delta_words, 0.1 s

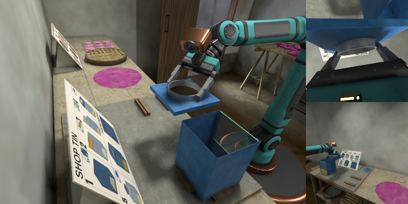R 116 273 513, -55 63 -55, 71 0 -71, 107. Camera 565, 3 55 84, 100 -5 0

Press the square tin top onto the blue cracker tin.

R right 49 up 14 near 55 tipaway 0 close 10
